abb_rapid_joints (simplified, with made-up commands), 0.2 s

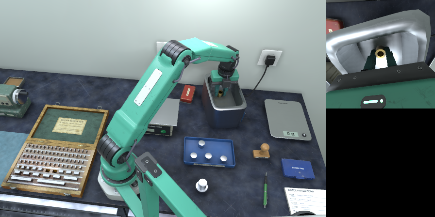R joints -5 44 78 59 -52, 560 46 974, 0 0 -100, 83 -56 0, 26. Camera -142 -418 1805, 40 51 -76, 78 -62 0
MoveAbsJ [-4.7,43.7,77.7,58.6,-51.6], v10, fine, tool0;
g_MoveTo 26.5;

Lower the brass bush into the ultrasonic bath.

MoveAbsJ [-4.7,43.7,77.7,58.5,-51.6], v10, fine, tool0;
g_MoveTo 43.5;
